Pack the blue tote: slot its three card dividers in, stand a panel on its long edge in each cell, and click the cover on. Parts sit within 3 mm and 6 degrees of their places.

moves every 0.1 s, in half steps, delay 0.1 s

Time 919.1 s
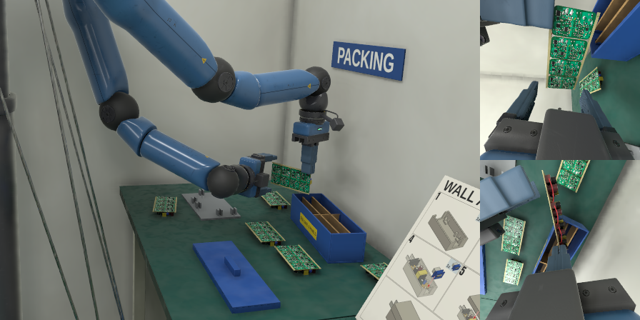C514 R556601595500600500573500568001e493539546 L530606617550522584479597488078e432567596

R559500395500538500500 L542516532450512570500
R550498390499536498500 L532516533446518569500
R539498383499536498500 L518514535443526566500
R528500380500538500500 L505512539439532561500
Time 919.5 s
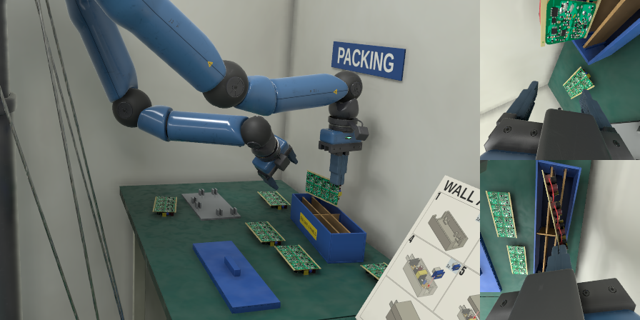C514 R568601572501600500589499545001e496542534 L539609625533572561433563461078e442563603

R519500388500534500500 L494516542438536554500
R509502404500526500500 L483524547440538547500
R503504434500518500500 L476532542448534538500
R501502467497510500500 L478534535461526526500
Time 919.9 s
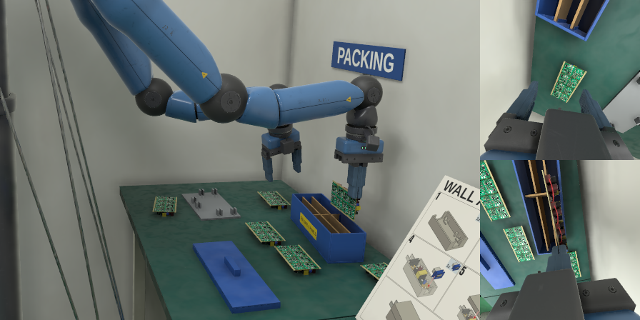C514 R572602549500600501597499523001e495547524 L537614635509598516407514466078e454556616

L483526523478518514500
R499500498500500500500 L492512509491508505500
hold
R499498498 L499500498500500500500
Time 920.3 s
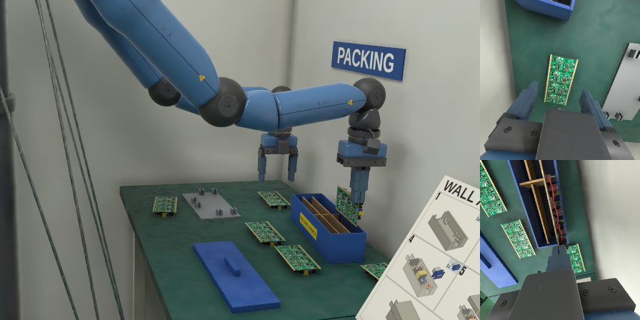C514 R572602546501600500598499520001e495548523 L534619639500600500403500475078e456553620

hold
hold
hold
L500498500
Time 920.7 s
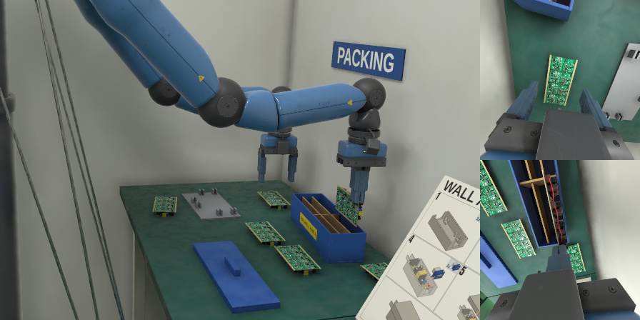C514 R572602546501600500598499520001e495548523 L534619639500600500403500475078e456553620

hold
L499496498
hold
hold
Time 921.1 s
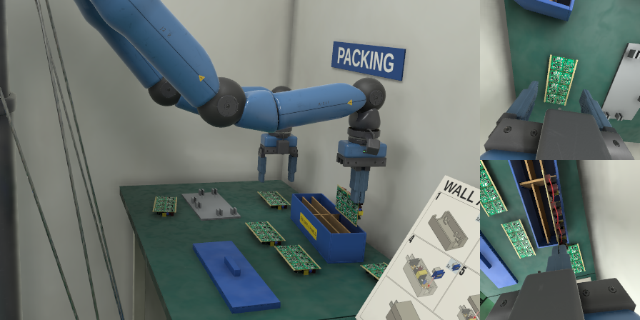C514 R572602546501600500598499520001e495548523 L534618639500600500403500475078e456553620

hold
R500500500 L500506500
R498502501 L500514500
R498508501 L500532503
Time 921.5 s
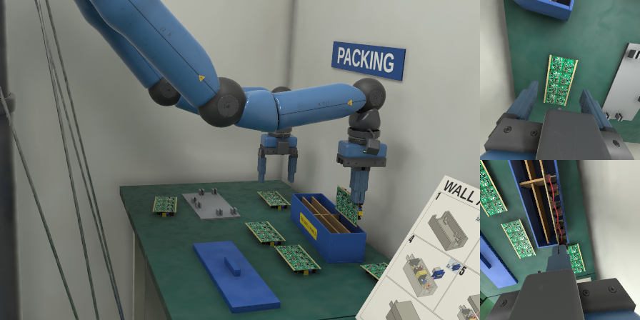C514 R572602546501600500598499520001e495548523 L534620639500600500403500475078e457553620

R498514501 L500552503
R500522500 L498560501
R500528500 L497556500
R499534498 L500540500
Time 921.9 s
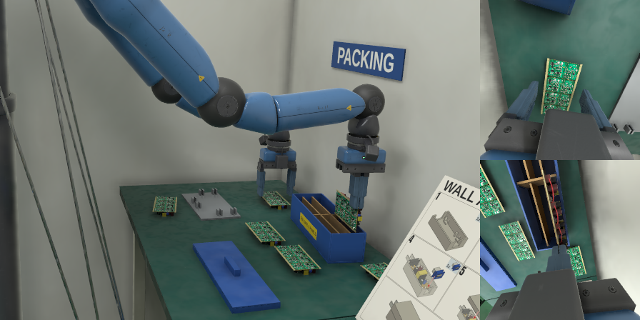C514 R572607547501600500598500520001e495548523 L534632639500600500403500475078e459551621

R499538498 L500520500
R499536498 L500506500
R500534500
R500530500
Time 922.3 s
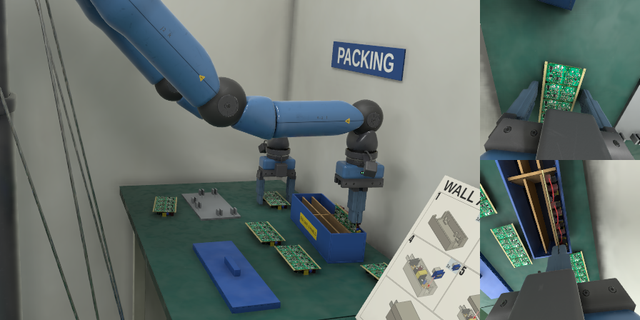C514 R572616546500600500598500520001e495547523 L534635639500600500403500475078e460550622

R498524501
R500518500
R500512500
R500506500
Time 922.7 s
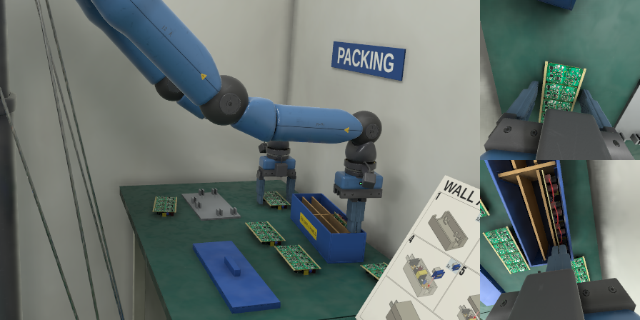C514 R572620546501600500598500520001e496546524 L534635639500600500403500475078e460550622

hold
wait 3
R500498500500500500510 L499500498500500500478
R500498500500500500508
hold
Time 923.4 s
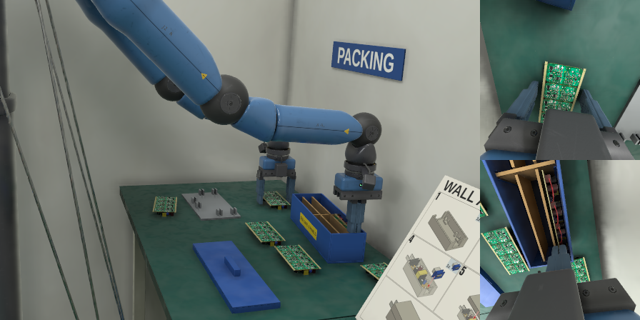C514 R572620546501600500598499520001e496546524 L534635639500600500403500475071e460550621

hold
hold
hold
R499494498 L500496500
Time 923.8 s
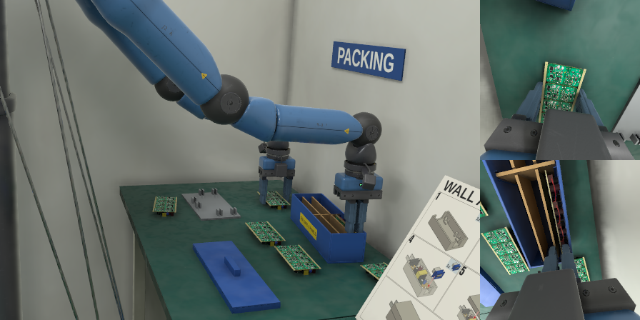C514 R572620546501600500598499520008e496546524 L534635639500600500403500475060e460550621

R499484498 L500490500
R497460505500500500516 L500486500502498499500
R492428518500498500500 L500482500507496496500
R482408540500494500500 L503474497518490487500
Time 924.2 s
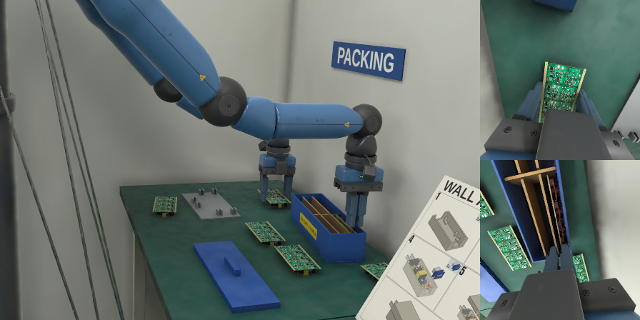C514 R571611548501600500598499521010e494548524 L534632639501600503404502474060e458552620

R472404568500492500500 L508462493534484475500
R464402590500490500500 L508452491545478463500
R457396609500486503500 L512440487552476447500
R453400619500486503500 L515430484554478434500
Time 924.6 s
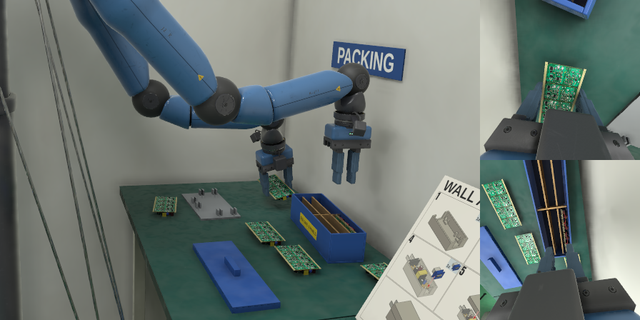C514 R564590567501600500596499528024e493546533 L536622637525590535414537466060e442563611

R451418623500486500500 L515424481549486425500
R451442623500484500500 L516422478542496421500
R452470622500484503500 L516420476535506421500
R456490616500486503500 L515422471529514424500
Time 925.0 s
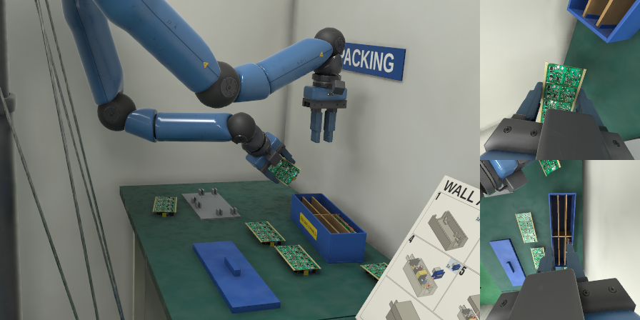C514 R553576593500600500592500539024e491539547 L539605633563549560452585481060e423570606

R461500601501488502500 L513428470522520431500
R466500586502490499500 L511434467517526440500
R476500561502492499500 L509448471513524454500
R487498533 L506464479508520469500
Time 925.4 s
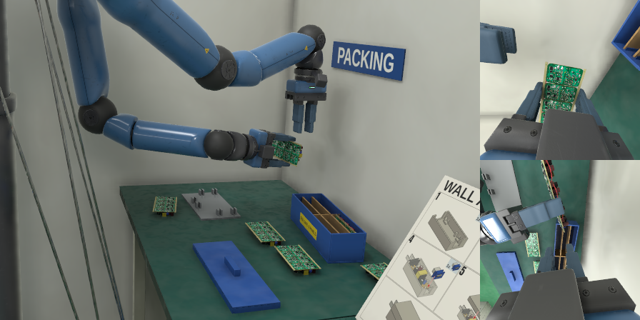C514 R545577612500600499589500546024e489532558 L542591626585507552492600498060e414571606

R495498512 L502482487504512483500
hold
hold
L500498500
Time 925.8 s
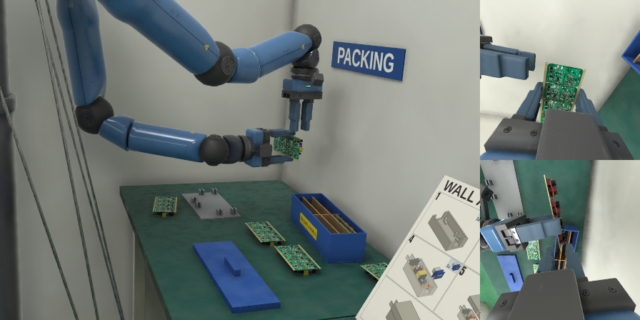C514 R545576614500600500588500547024e489532559 L542589625588500547500600500060e412572606

R500500500 L500498500
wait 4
L500500500
hold
hold
R500504500
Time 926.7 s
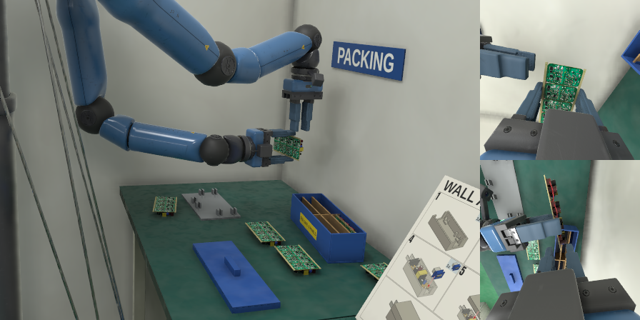C514 R545576614500600500588500547024e489532559 L542589625588500547500600500060e413572606

R498510501
R498520501
R498526501
R500522500
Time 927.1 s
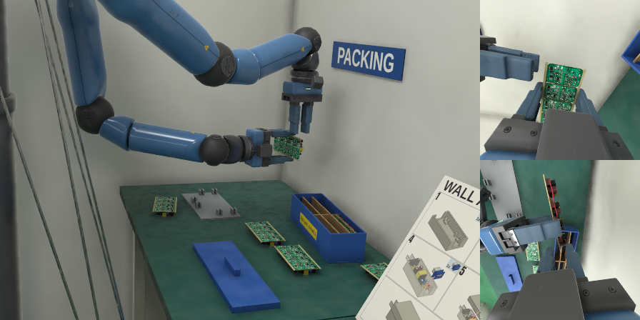C514 R545580614500600500588500547024e489532558 L542589625588500547500600500060e413572606

R500512500
hold
R499502498
R500500500500500500476
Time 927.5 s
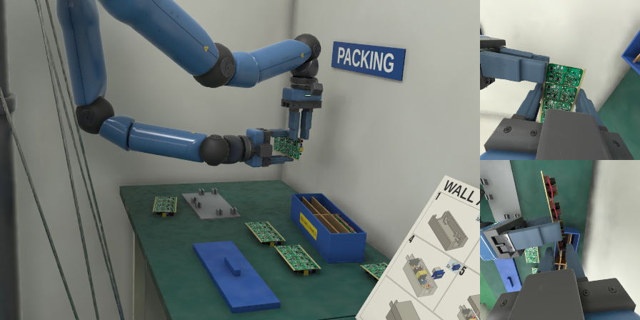C514 R545582614500600500588500547024e489533558 L542589625588500547500600500060e413572606

hold
R500498500
hold
hold
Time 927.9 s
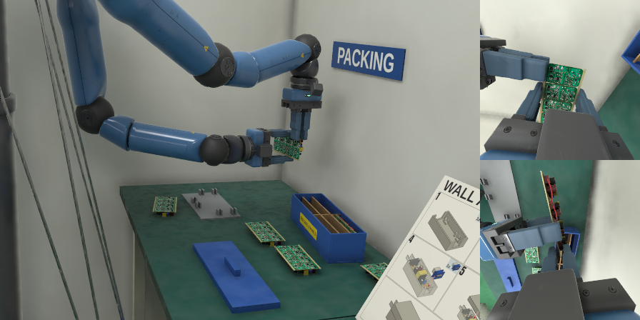C514 R545582614500600500588500547002e489533558 L542589625588501547499600500060e413572606

hold
hold
hold
L499500498500500500518
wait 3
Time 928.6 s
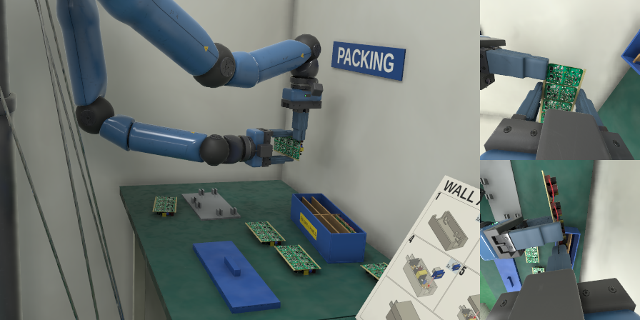C514 R545582614500600500588500547001e489532558 L542589625588501547499600500073e413572606

hold
hold
R500498494 L495498497
R502498485501502502500 L486498493
R510500460501506502500 L473502487
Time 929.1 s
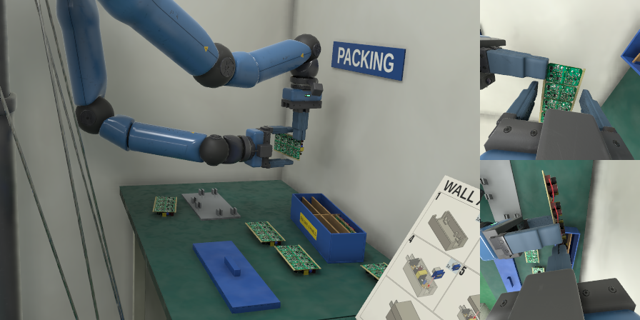C514 R545582613500600500589500547001e489533557 L541589624588501547499600500078e411572607

R522500425500508500500 L456504483498498504500
R531500396499512498500 L437512483495496515500
R533498380500514500500 L417528488492492534500
R532502379500514500500 L401540494487492549500
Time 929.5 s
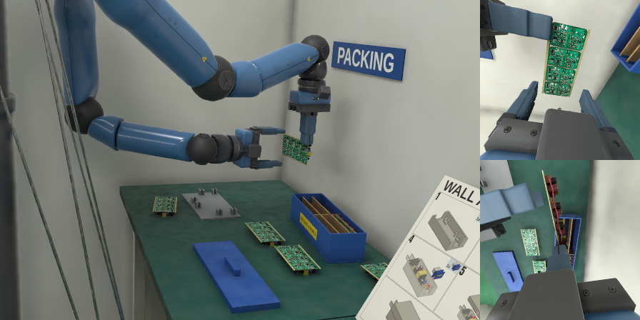C514 R551582596500600500592500540001e489542546 L530591621587510549491600497078e400572608

R532510384500514500500 L391546494482494561500
R531522387499514498500 L383552494478496569500
R535544382499514498500 L374556490474502576500
R535566379500514500500 L366558487469508580500
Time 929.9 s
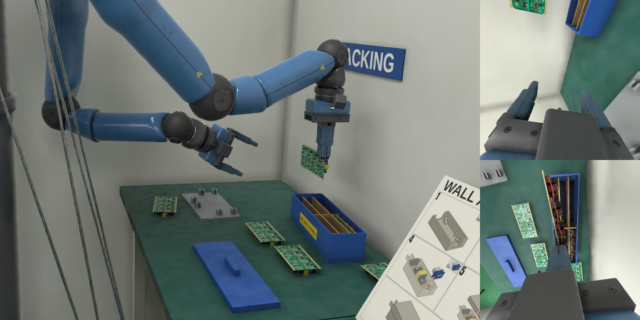C514 R558586570501600500595499530001e489549532 L505602619569555547447583483078e386571612

R530572386500514500500 L364556484468516582500
R526564405500510500500 L362552483465524581500
R517540440499506498500 L364546481462530576500
R507518472499504498500 L376538483463530564500
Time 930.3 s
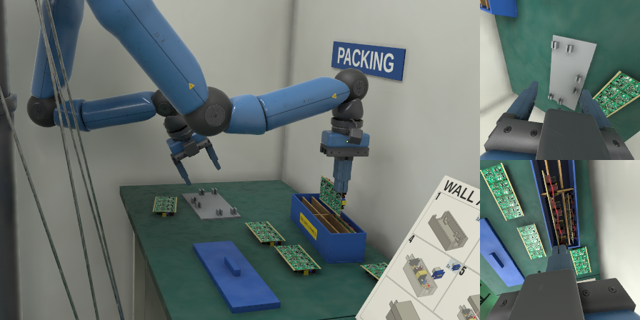C514 R564601547500600500598500521001e489553522 L476613615528594521408532479078e379569609

R502506493 L410526488471522546500
L444516494483514529500
L473508500492508515500
hold
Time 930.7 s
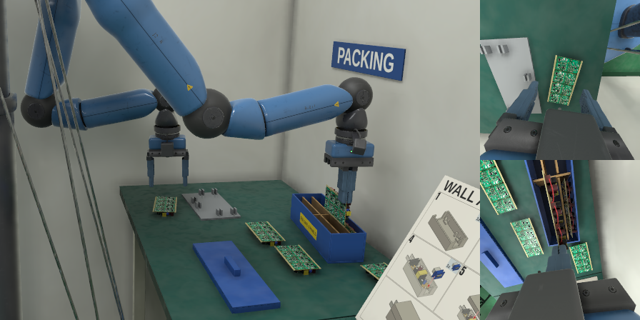C514 R565602545501600500598499520001e489553522 L458618613501600500400501492078e379569606

L500500500
hold
hold
hold
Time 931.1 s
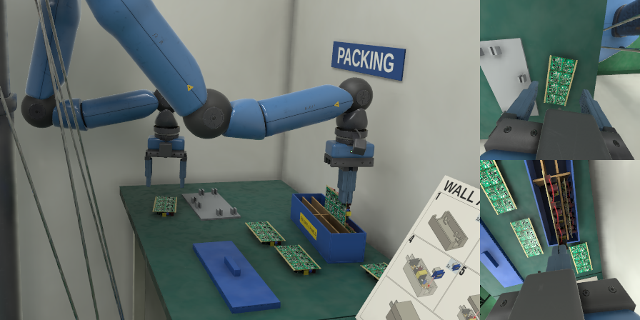C514 R565602545501600500598499520001e489553522 L458619613500600500400500492078e379569606

hold
L500506500
R500502500 L500514500
R500508500 L498534501
R500514500 L500552503
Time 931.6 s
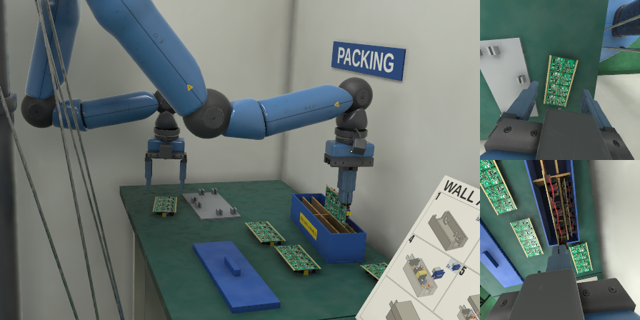C514 R565603545501600500598499520001e489553522 L458621613500600500400500492078e379569605

R499522498 L501558502
R499528498 L500556500
R500534500 L500540500
R500538500500500503500 L500520500
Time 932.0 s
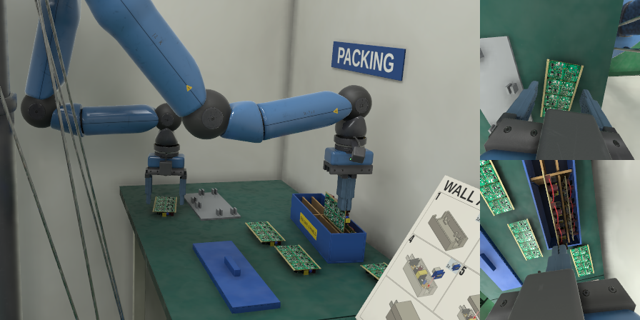C514 R565608545501600500598499520001e488554521 L458634613499600500400499492078e379569605

R501538502498500504500 L500506500
R501534502500500503500
R500530500500500503500
R500524500500500503500
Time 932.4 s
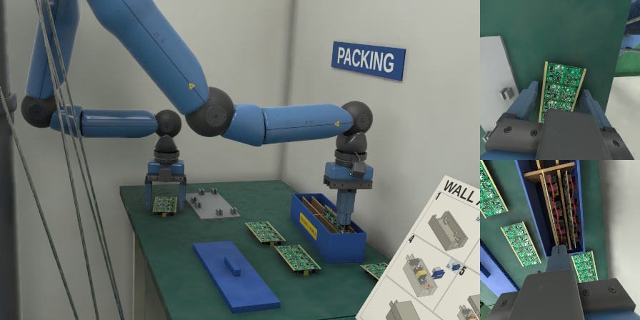C514 R565616545498600499598502520001e490552522 L458635613500600500400500492078e379569605

R503518500
R500512500
R500506500
hold
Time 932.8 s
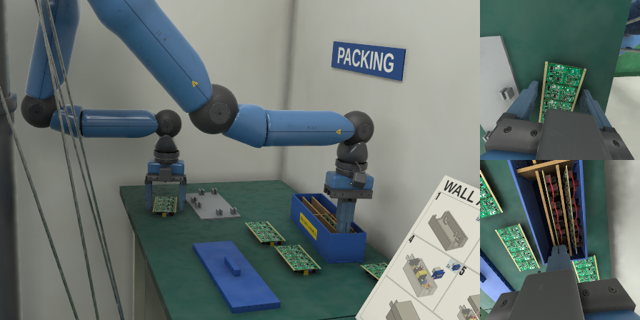C514 R565620545497600499598503520001e491551522 L458635613500600500400500492078e379569605

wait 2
R499500498500500500510 L500500500500500500478
R499500498500500500508
R500498500
hold
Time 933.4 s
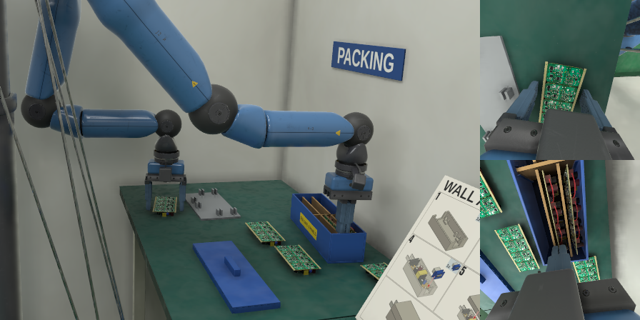C514 R565620545497600499598503520001e491551522 L458635613500600500400500492078e379569605

hold
hold
hold
hold
R500496500
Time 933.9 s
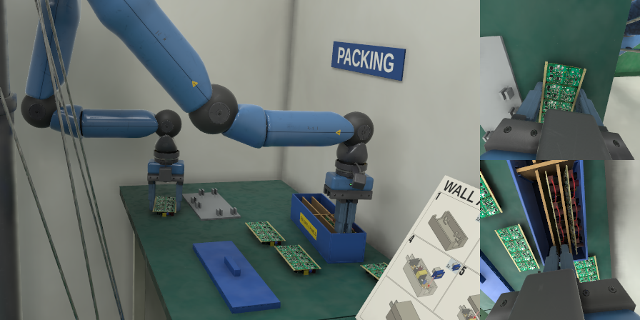C514 R565620545497600499598503520008e491551522 L458635613500600500400500492060e379569605

R500490500
R497482503500500500516 L499496498
R495474510500498500500 L499488498
R490468530500494500500 L504466502502498496500
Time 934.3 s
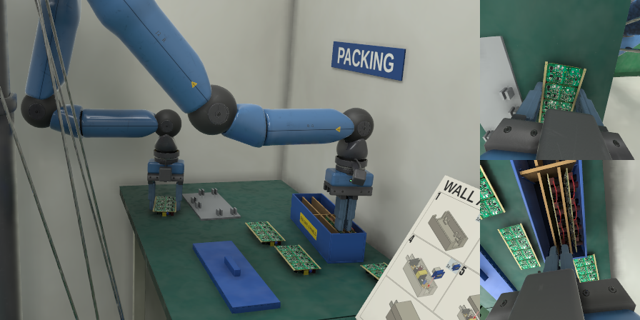C514 R565617546497600499598503520008e490552523 L458634613500600500400500492060e379569605

R479460561500490500500 L515440505506494492500
R469454586500486500500 L540420513514488482500
R462446602502482499500 L572406522525478468500
R460444609502482499500 L599400528533472453500
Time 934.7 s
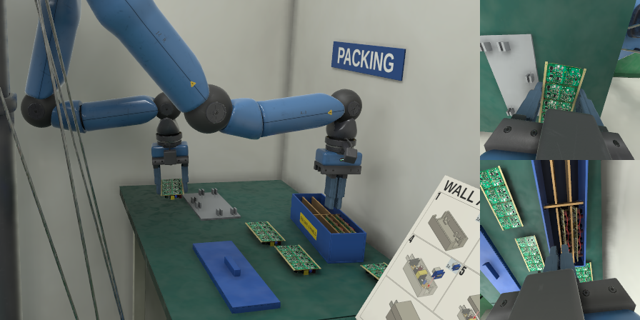C514 R559607563498600499595502531008e488552530 L467617616514598512403516483060e380569607

R459444611500482500500 L616398532536470441500
R459442611500480500500 L620406533538472434500
R460442612502480499500 L621418535537476430500
R460444609503482500500 L620440533536480429500
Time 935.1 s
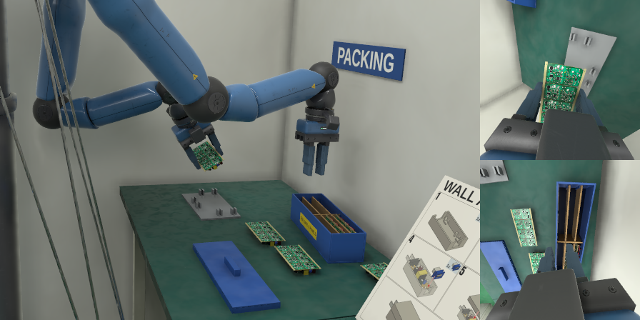C514 R550594588499600499590501544024e486547542 L493597623550575543427563476060e386571610

R460444609501482502500 L617464530533484428500
R462444608502482499500 L613478526529490430500
R462446602502482499500 L606484524527496434500
R466454588500484500500 L598488521525500441500
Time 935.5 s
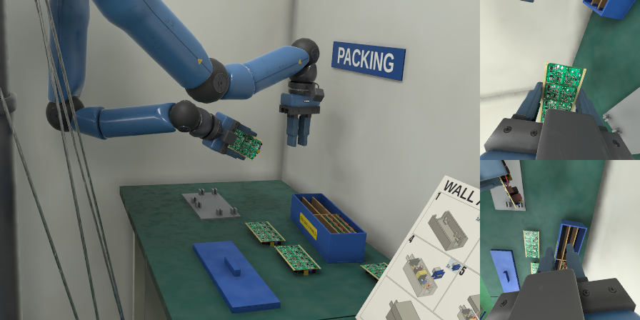C514 R541582612500600500583500556024e486538556 L518590630573529562471595489060e396572609

R474464568500488500500 L583492515519502452500
R483476544503492500500 L562494510514504464500
R493488522 L535498507507504481500
L513502502502502493500
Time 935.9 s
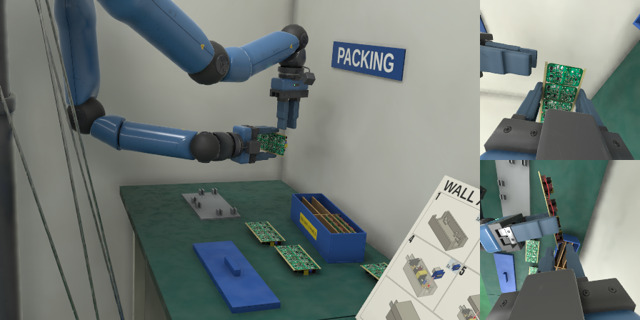C514 R537577622500600500579500561024e485531563 L532589632579501561499600500060e408572607

R499498498500500500500 L501500502
hold
hold
hold
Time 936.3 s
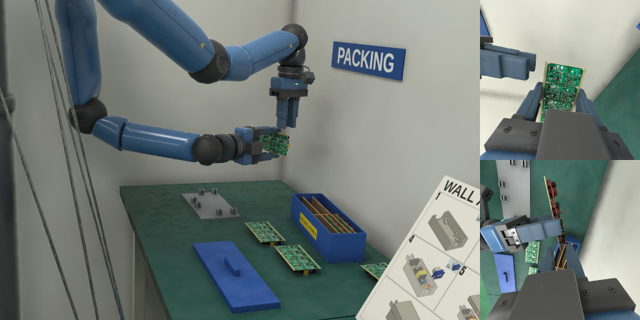C514 R537576622500600500579500561024e485531563 L532589632579501561500600500060e408572607

hold
R502504499
R500510500 L500500500
R499518498
R499524498
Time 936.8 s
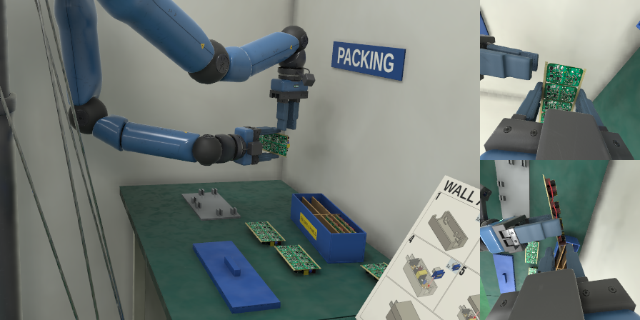C514 R537579622500600500579500561024e485531562 L532589632579501561500600500060e408572607

R499522498
R500514500
hold
hold
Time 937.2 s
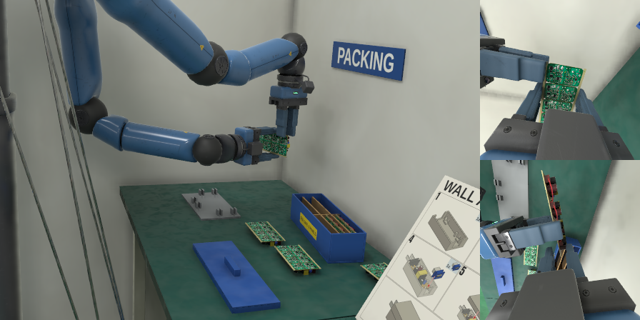C514 R537582622500600500579500561024e485532562 L532589632579501561500600500060e408572607

R500498500499500498476
hold
hold
hold
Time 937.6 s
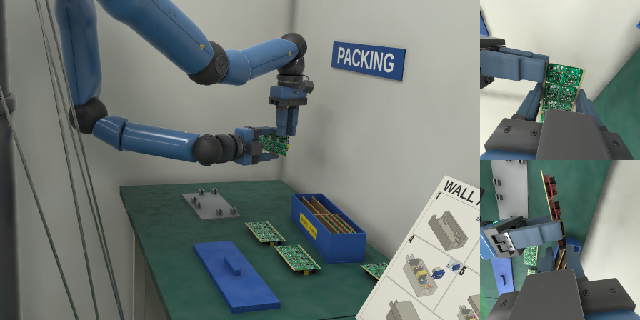C514 R537582622500600499579500561023e485532562 L532589632579501561500600500060e408572607

hold
hold
hold
hold
L497498500502500499518
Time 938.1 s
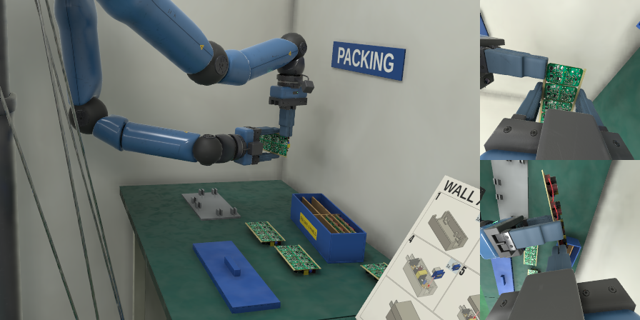C514 R537582622500600499579500562001e485532562 L532589632579501561499600500060e408572607

hold
R500500500
L499500498
hold
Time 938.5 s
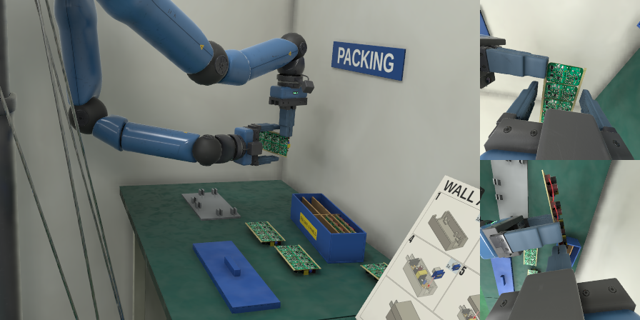C514 R537582622500600499579500561001e485532562 L532589632579500561500600500078e408572607

hold
L496500495
R500500497 L489500491
R504508483500504500500 L477500486498498501500
R510520460500508500500 L465502478497498505500
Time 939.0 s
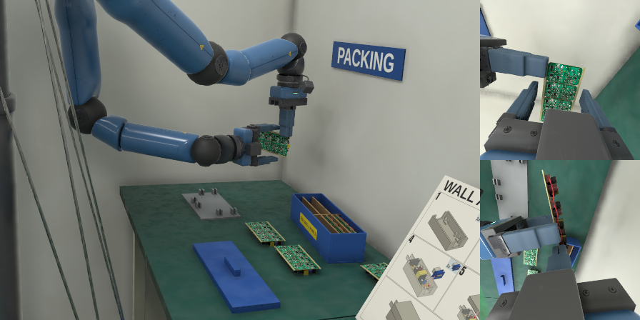C514 R537582622500600499579500561001e485533561 L530589631579500562500600500078e406572607

R517536429501512502500 L459510483492496518500
R525552398501516502500 L457522500484490533500
R530558386500518500500 L457532511476488548500
R530556389500518500500 L455538513469492559500
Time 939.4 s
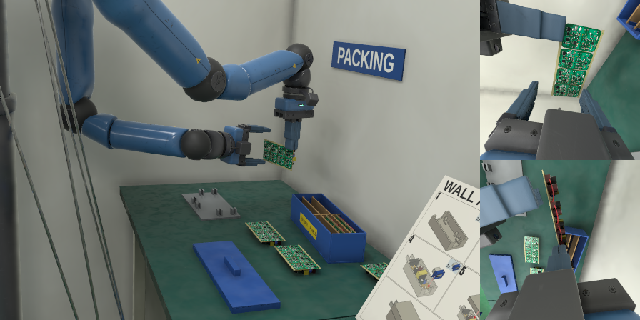C514 R542592604500600500585500553001e484545548 L521593630573520565482598490078e400572608

R530548389500518500500 L450542512462496566500
R530534386499520498500 L445544511457502572500
R530520380499520498500 L441544506454508575500
R532508376500520500500 L439542503450516573500
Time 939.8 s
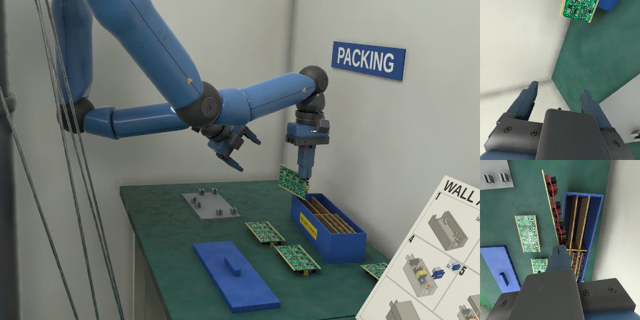C514 R549601579500600500592500540001e482554534 L510602632549570552438570465078e403572608

R533502377500520500500 L440538502447524570500
R532500382500520500500 L443532502448528562500
R528500396500518500500 L449524502454526551500
R521500423499514498500 L463516503467520535500
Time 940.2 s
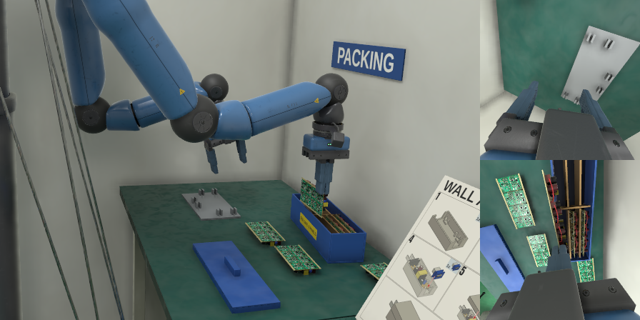C514 R556602552500600500597500525001e482557522 L497609632513598513409517463078e415571611

R513498454499508498500 L479508503482512519500
R506498479 L490504504494504508500
R500498494
hold
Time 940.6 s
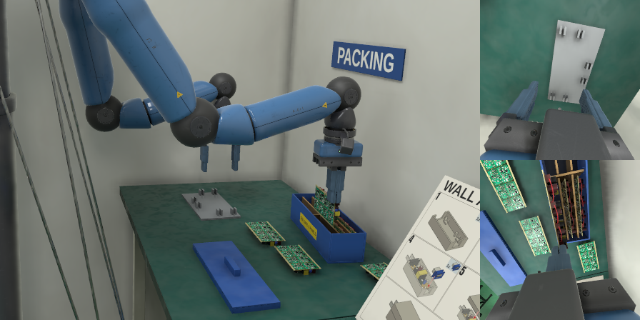C514 R558602543501600500598499520001e483557520 L493611633500600500405500469078e418571612

L500500500500500500500
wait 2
R498500501
R498502501
R500506500
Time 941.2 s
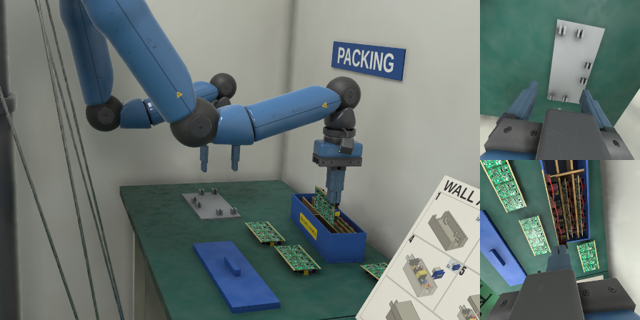C514 R558602544501600500598499520001e483558520 L493611633500600500405500469078e418571612

R500512500
R500520500
R500526500
R500532500500502503500
